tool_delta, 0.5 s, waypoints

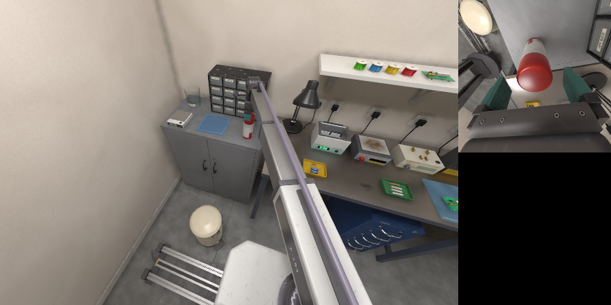R 124 590 806, 0 100 0, 35 0 94, 94. Base. Camera 827, 0 76 65, 100 0 0

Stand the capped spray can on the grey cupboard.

R500500444 B500500500
